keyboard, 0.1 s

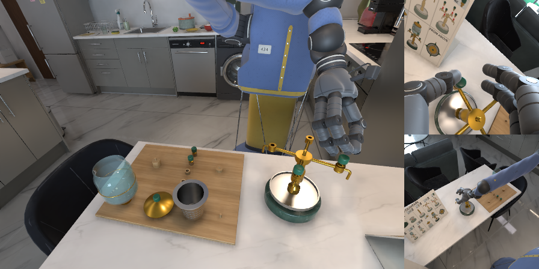R 304 306 347, 2 69 -73, -88 -34 -34, 34, tips 0 -29 177, 15 27 178, -15 28 179. Base. Camera 1343, -4 59 81, 100 7 0

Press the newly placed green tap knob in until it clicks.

> a6 f1
